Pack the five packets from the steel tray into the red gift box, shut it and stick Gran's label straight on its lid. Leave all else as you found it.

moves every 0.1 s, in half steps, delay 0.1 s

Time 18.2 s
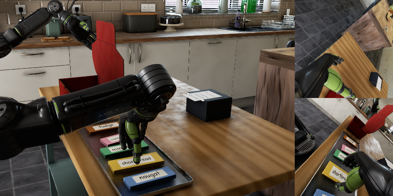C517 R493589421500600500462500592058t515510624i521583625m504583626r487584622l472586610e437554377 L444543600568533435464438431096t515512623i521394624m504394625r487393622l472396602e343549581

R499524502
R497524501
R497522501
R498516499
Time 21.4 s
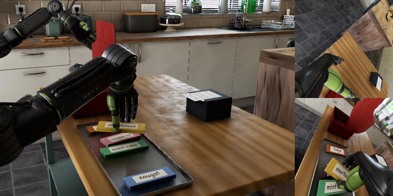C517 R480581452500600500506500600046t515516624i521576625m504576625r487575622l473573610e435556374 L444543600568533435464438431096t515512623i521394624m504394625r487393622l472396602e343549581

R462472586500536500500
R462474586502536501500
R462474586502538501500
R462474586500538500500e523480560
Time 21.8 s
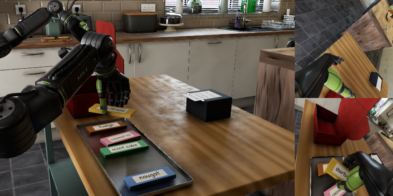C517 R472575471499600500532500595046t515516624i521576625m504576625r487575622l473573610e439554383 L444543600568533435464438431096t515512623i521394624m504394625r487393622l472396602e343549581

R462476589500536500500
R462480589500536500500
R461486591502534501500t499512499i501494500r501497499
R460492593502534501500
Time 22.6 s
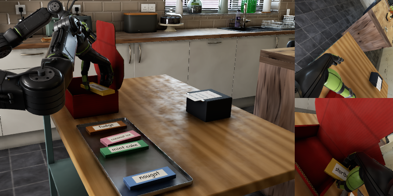C517 R457571509499600500573501569046t515515625i522576626m504576625r488575622l473573610e444548417 L444543601568533435464438431096t515512623i521394624m504394625r487393622l472396602e343549581

R461498595501532498500m500497500r500498500e469478614
R461500591501532498500e461474607
R467512578500526500500
R474532561502520501500e464496570
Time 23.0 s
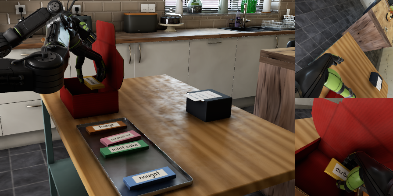C517 R449572530500600499587500550046t515516625i522576626m504577626r488575622l473573610e437544441 L444543601568533435464438431096t515512623i521394624m504394625r487393622l472396602e343549581

R485554538502512501500e479502536
R494570518e493498512
R499576506501502498500e497502505
R498570503e496510507
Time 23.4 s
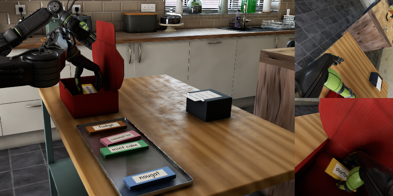C517 R447587538500600500590500543046t514516625i522576626m504577626r488574622l473573610e432543450 L444543600568533435464438431096t515512623i521394624m504394625r487393622l472396602e343549581

R497552501e496520507
R497532498t501512499i499494499m500496499e498514503
R498512496e499504502
Re499504502
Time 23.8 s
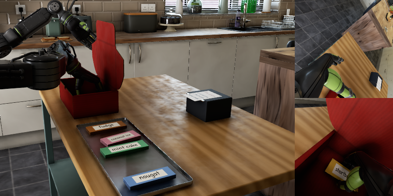C517 R447594539501600500590499543046t514516625i521576626m504576626r488576622l473573610e432545450 L443543601568533435464438431096t515512623i521394624m504394625r487393622l472396602e343549581

hold
hold
R499504497499500502500t501509498i500496499m500497499r500498500
Rt500503500i500499500m500499500r500499500
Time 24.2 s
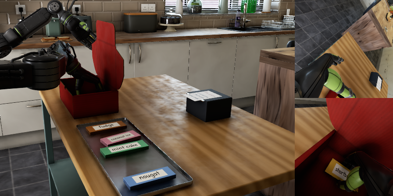C517 R447594539500600500590500543046t514515625i521576625m504576625r488576622l473573610e432546450 L443543600568533435464438431096t515512623i521394624m504394625r487393622l472396602e344549581

Rt500499500i500501500m500501500r500501500l500501500
R498500496t500497500i500504500m500504500r500503500l500504500
R498494496t500495500i500506500m500506500r500506500l500506500
R499480495t500494500i500508500m500509500r500508500l500512500
R502440492t501496500m500506500r500506500
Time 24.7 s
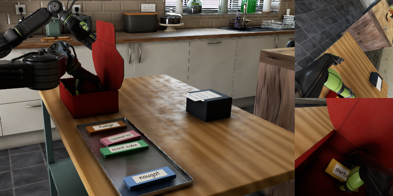C517 R447594539500600500590500543052t514512625i521579625m504579625r488579622l473576610e432546450 L444543601568533435464438431096t515512623i521394624m504394625r487393622l472396602e344549581

R503408488t501502500i500499500m501500500r500501500l500504499
R505404480500494500500i500497500
R509420473500488500500m500497500r500498500
R514446460500482500500e522474455
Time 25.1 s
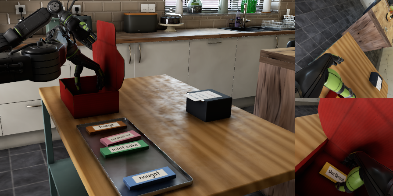C517 R447579537500600500590500544057t515511625i521582625m504583625r488583622l473583609e433538448 L443543600568533435464438431096t515512623i521394624m504394625r487393622l472396602e343549581

R516470449500474500500
R521488440500466500500
R521496436500464500500
R522498434502464501500
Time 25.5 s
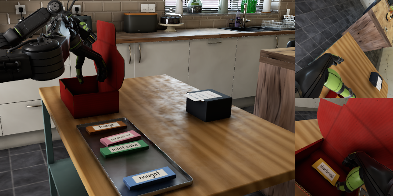C517 R451571527500600500580500560054t515512625i521581625m504582625r488582622l473583609e439536436 L444543600568533435464438431096t515512623i521394624m504394625r487393622l472396602e343549581

R519500435502462501500
R521500436500462500500
R522500434500462500500
R521498436500462500500e505510431 Le503498499
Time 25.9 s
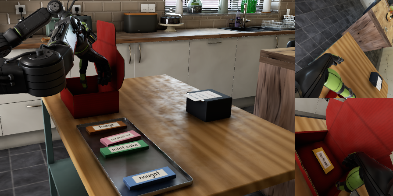C517 R456572512500600500557500582054t515512625i521581625m504582625r488582622l473583609e444541414 L444543600568533435464438431096t515512623i521394624m504394625r487393622l472396602e343549581

R521500436500464500500e504510438
R521500440500464500500e500510444
R519504444500462500500
R519506447500462500500
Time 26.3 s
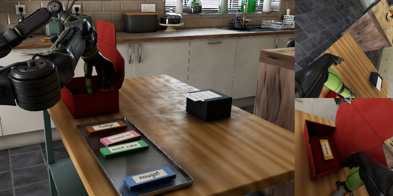C517 R460572500500600500536500593054t515512625i521581625m504582625r488582622l473583609e444542404 L444543600568533435464438431096t515512623i521394624m504394625r487393622l472396602e343549581

R518508448500462500500
R516508452500462500500
R516510456500464500500
R514512460500464500500
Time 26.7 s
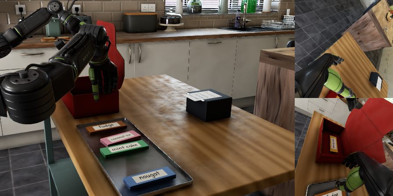C517 R465574489499600500505500600054t515512625i521581625m504582625r488582622l473583609e443547395 L444543600568533435464438431096t515512623i521394624m504394625r487393622l472396602e343549581

R514514464500462500500
R513514466501462498500
R513516466501462498500
R513516466498464499500
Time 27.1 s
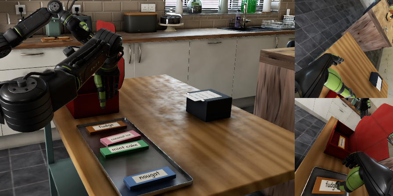C517 R468577482499600500481499598054t515512625i521581625m504582625r488582622l473583609e443549394 L444543600568533435464438431096t515512623i521394624m504394625r487393622l472396602e343549581

R511520469498466499500
R507532476500474500500
R505540484500484500500
R502528492
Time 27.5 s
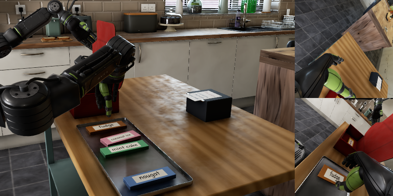C517 R470584476499600500457500590054t515512625i521581625m504582625r488582622l473583609e442553396 L444543600568533435464438431096t515512623i521394624m504394625r487393622l472396602e343549581

hold
hold
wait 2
R499498497
R500498496
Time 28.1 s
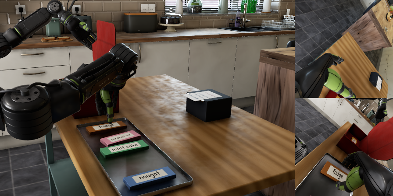C517 R470586475499600500455500589054t515512625i521581625m504582625r488582622l473583609e442553396 L444543600568533435464438431096t515512623i521394624m504394625r487393622l472396602e343549581

hold
hold
hold
R500514500e501500503
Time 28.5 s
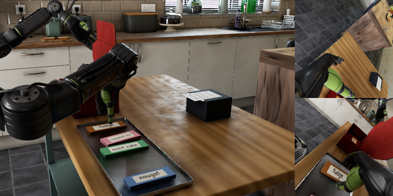C517 R471586475499600500455500589054t515512625i521581625m504582625r488582622l473583609e442553395 L444543600568533435464438431096t515512623i521394624m504394625r487393622l472396602e343549581

R500528500
R500532500
R499530497
R498524499
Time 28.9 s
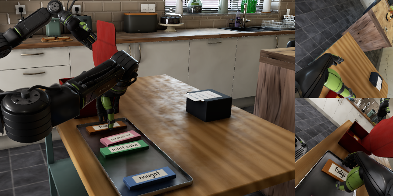C517 R471593475499600500455500589054t515512625i521581625m504582625r488582622l473583609e442555395 L444543600568533435464438431096t515512623i521394624m504394625r487393622l472396602e343549581

R498516499
hold
hold
hold
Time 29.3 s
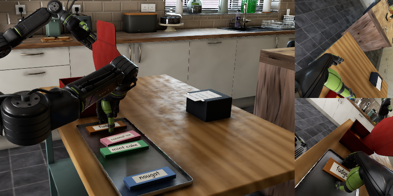C517 R471595475500600500455500589055t515512625i521581625m504582625r488582622l473583609e442556395 L443543600568533435464438431096t515512623i521394624m504394625r487393622l472396602e343549581

Rt500511500i500495500m500490500r500490500l500494500
hold
Ri500495500m500495500r500495500l500494500
Rt500499500i500495500m500499500r500497500l500495500
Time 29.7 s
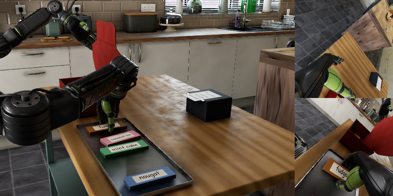C517 R471594475500600500455500589044t515516625i521577625m504574626r488574622l472578609e442556395 L444543600568533435464438431096t515512623i521394624m504394625r487393622l472396602e343549581

Ri500495500r500499500
Rt500504499i500499500m500497499l500495500
Rt500510498i500499499m500497499r500499500
Rt501515498i500497499m500496499r500498499
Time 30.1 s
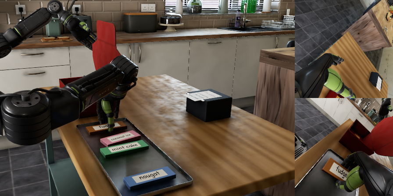C517 R471595475500600500455500589043t515515624i521574625m504573625r488573622l472572609e442556395 L444543600568533435464438431096t515512623i521394624m504394625r487393622l472396602e343549581

Rm500497499
Ri500495499m500496499l500499500
Rt500512498
hold
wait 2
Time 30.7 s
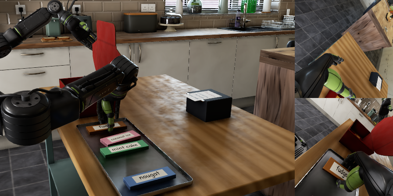C517 R471595475500600500455500589041t515517624i521574625m503573625r488573621l472571609e442556395 L444543600568533435464438431096t515512623i521394624m504394625r487393622l472396602e343549581

R497480498
R496458500502504501500
R495444509502516501500
R491446516500526500500
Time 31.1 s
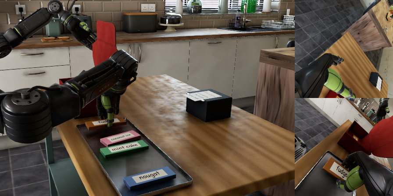C517 R471588476499600500460500592041t515518624i521574625m503573625r487573621l472571609e442554395 L444543600568533435464438431096t515512623i521394624m504394625r487393622l472396602e343549581

R488450521500530500500
R488454521500534500500
R489458524500536500500e502474497
R487462527500536500500
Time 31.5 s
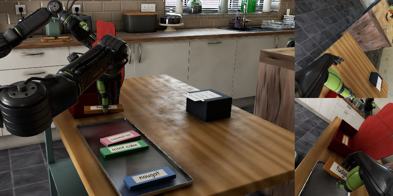C517 R468578481499600500483500599041t515518624i521574625m503573625r487573621l472571609e442549394 L444543600568533435464438431096t515512623i521394624m504394625r487393622l472396602e343549581

R485468530502536501500
R483472534502536501500
R482476538500536500500
R479482544500536500500
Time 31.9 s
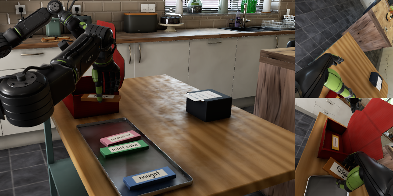C517 R466573488499600500507500600041t515518624i521574625m503573625r487573621l472571609e443546395 L444543600568533435464438431096t515512623i521394624m504394625r487393622l472396602e343549581

R479488548501536498500
R479492548500536500500
R477494551500536500500t499511499m501495499
R476496553500536500500e502476552
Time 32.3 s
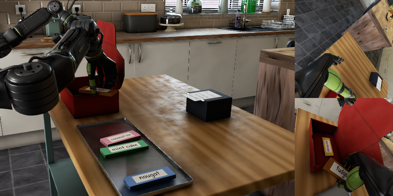C517 R462571498500600500533500594041t515518624i521574625m503573625r487573621l472571609e444543401 L444543600568533435464438431096t515512623i521394624m504394625r487393622l472396602e343549581

R476498553500536500500e500478556
R478496554502536501500
R478496554502536501500
R477498551500536500500
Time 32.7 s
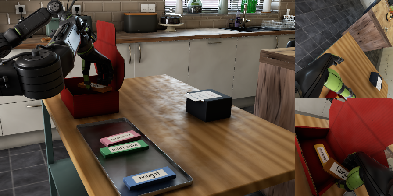C517 R457571511500600500557500582041t515517625i521574625m504573625r487573621l472571609e444538413 L444543601568533435464438431096t515512623i521394624m504394625r487393622l472396602e343549581

R477498551500536500500
R478498554500536500500
R478500554500536500500
R477500551500536500500
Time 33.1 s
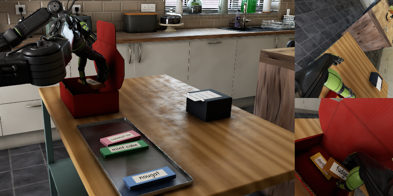C517 R453571523499600500577500564041t515517625i521574625m504573625r487573621l472571609e441536429 L444543600568533435464438431096t515512623i521394624m504394625r487393622l472396602e343549581

R480508546500532500500
R484522539500526500500
R488544528500516500500e480514546
R492560518501510498500e487526530
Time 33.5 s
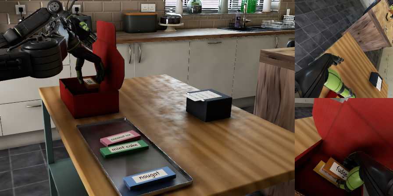C517 R449577534499600499589501545041t515517625i521574625m504573625r487573621l472571609e435536445 L443543601568533435464438431096t515512623i521394624m504394625r487393622l472396602e343549581

R496568511e493532517
R496568507
R500550500
R499530497
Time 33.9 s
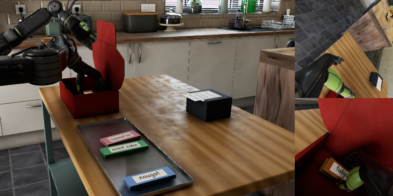C517 R448590536500600500590500543041t515517625i521574625m504573625r488573621l472571609e434541447 L444543600568533435464438431096t515512623i521394624m504394625r487393622l472396602e343549581

hold
R499502497
hold
hold
R499502497499500502500t499509499i500497500m500497500r500499500
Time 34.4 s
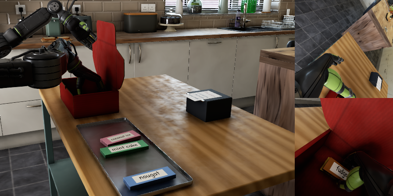C517 R448592536500600500590500543041t515517625i521574625m504573625r488573621l472571609e434544447 L443543600568533435464438431096t515512623i521394624m504394625r487393622l472396602e343549581

Rt500503500i500499500m500499500
Rt500499500i500501500m500501500r500501500l500501500
R498500496t500497500i500503500m500504500r500503500l500504500
R498492496t500495500i500505500m500506500r500506500l500506500
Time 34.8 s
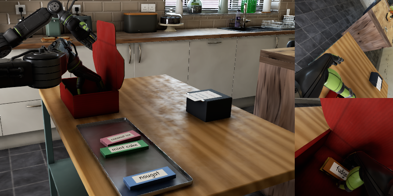C517 R448592536500600500590500543045t515515625i521575625m504575625r487574621l472572609e434544448 L444543601568533435464438431096t515512623i521394624m504394625r487393622l472396602e343549581

R499476497t500494499i500508500m500508500r500508500l501510500
R501440494t500497499i500505500
R504410486t500502500i500500501m500501501r500502500l500505500
R508410474500492500500m500498500r500499500
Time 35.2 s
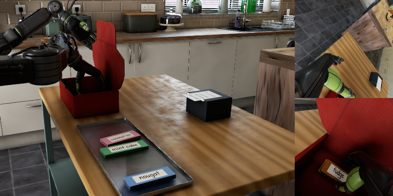C517 R449581535500600500590500543055t515511624i521581625m504582625r487581621l473581609e434539447 L444543601568533435464438431096t515512623i521394624m504394625r487393622l472396602e343549581

R512430463500486500500i500498500e517466459
R516458449500478500500m500499500e525482441
R520480438500470500500e530498425
R522494430500466500500e529510413
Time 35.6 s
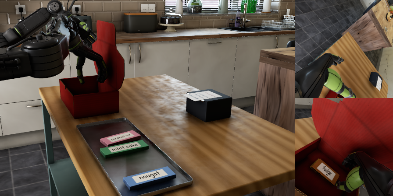C517 R452572525500600499582500557050t515514625i521579625m504580625r487580621l472582609e439534434 L444543600568533435464438431096t515512623i521394624m504394625r487393622l472396602e343549581

R524498426502464501500
R522498425502462501500
R522500425500462500500
R523500428500464500500
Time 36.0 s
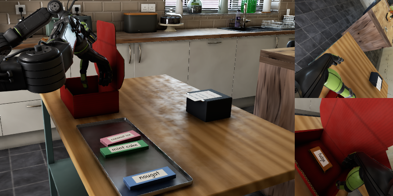C517 R457572510500600500564500577050t515514625i521579625m504580625r487580621l472582609e444538415 L444543600568533435464438431096t515512623i521394624m504394625r487393622l472396602e343549581

R524500431500464500500
R526502434500464500500
R527502437500464500500e497512441
R528506440500462500500e495510449
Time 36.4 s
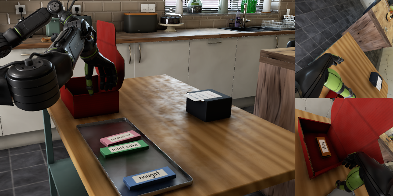C517 R463572496500600500541500591050t515514625i521579625m504580625r487580621l472582609e444542400 L444543600568533435464438431096t515512623i521394624m504394625r487393622l472396602e343549581

R530504444500462500500
R531508446500464500500
R532506449500464500500
R531508451500462500500
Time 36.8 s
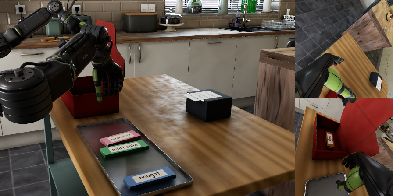C517 R470574484499600500515500599050t515514625i521579625m504580625r487580621l472582609e442544392 L444543600568533435464438431096t515512623i521394624m504394625r487393622l472396602e343549581

R531510454501462498500
R532510456499464497500
R532510456498464499500
R532510456500462500500
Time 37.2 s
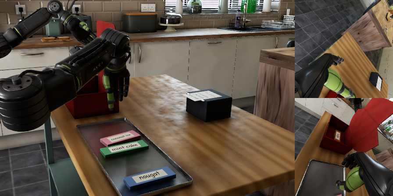C517 R476576476500600500490500600050t515514625i521579625m504580625r487580621l472582609e442547391 L444543600568533435464438431096t515512623i521394624m504394625r487393622l472396602e343549581

R532510456501462498500
R531510458501462498500
R532510456498464499500
R531510458498464499500
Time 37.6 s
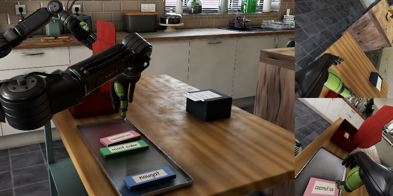C517 R483579467499600500463499593050t515514625i521579625m504580625r487580621l472582609e443548395 L444543600568533435464438431096t515512623i521394624m504394625r487393622l472396602e343549581

R527514460500466500500
R519526472501474498500
R511538481499484497500
R504528489
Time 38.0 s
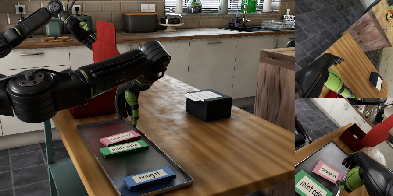C517 R488584460499600500444499583050t515514625i521579625m504580625r487580621l472582609e444547402 L444543600568533435464438431096t515512623i521394624m504394625r487393622l472396602e343549581

hold
R497498498500500500500
hold
R498502499t500498500i500502500m500502500r500502500l500502500
R497514498e500502500
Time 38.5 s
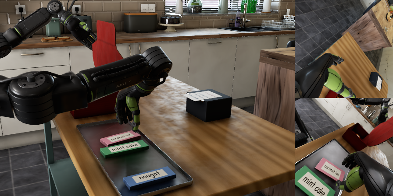C517 R489587459500600500442500582051t515514625i521579625m504580625r487580621l472582609e444548403 L444543600568533435464438431096t515512623i521394624m504394625r487393622l472396602e343549581

R492528498500502500500e499508490
R493530496
R495528497
R499522497
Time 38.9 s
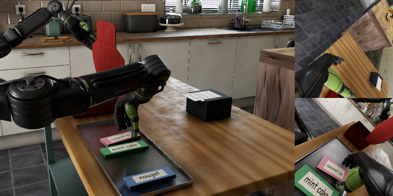C517 R488593459500600500443500582054t515512625i521581625m504581625r487582621l472584609e443550401 L444543600568533435464438431096t515512623i521394624m504394625r487393622l472396602e343549581

R498516499
R498506499
hold
Rt500501500
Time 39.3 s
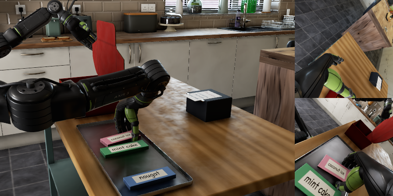C517 R488594459500600500443500582055t515511625i521581625m504581625r487582621l472584609e443551401 L443543600568533435464438431096t515512623i521394624m504394625r487393622l472396602e343549581

Rt500507500i500495500m500495500r500495500l500494500
Rt500511500
Ri500495500r500495500
Rt500505500i500495500m500495500r500495500l500495500
Rt500505499m500495500r500495500
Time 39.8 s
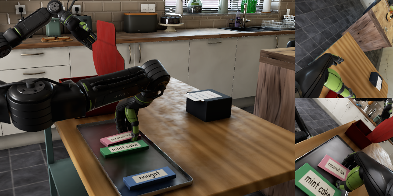C517 R488594459500600500443500582046t515516625i521576625m504577625r487577621l472578609e443551401 L444543600568533435464438431096t515512623i521394624m504394625r487393622l472396602e343549581

Rt500502499i499500500m500499500r500495500l500496500
Rt500507499i500499500
Rt500512499i500498500r500499500
Rt501514498i500496499m500500499
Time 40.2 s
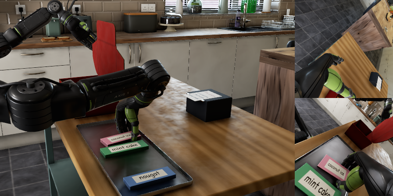C517 R488594459500600500443500582044t515515624i521575625m504574625r487573622l472574609e443551401 L444543600568533435464438431096t515512623i521394624m504394625r487393622l472396602e343549581

Rt500514498i500495499m500498499l500499500
Ri500494499m500496499l500498500
hold
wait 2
R495480501500502500500
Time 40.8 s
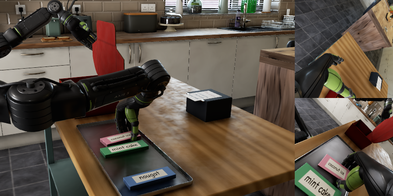C517 R488594459500600500443500582042t515518624i521575625m504575625r487574622l472571609e443551401 L444543600568533435464438431096t515512623i521394624m504394625r487393622l472396602e343549581

R493458505500506500500
R484450516502516501500
R472458528502526501500
R466464536502534501500
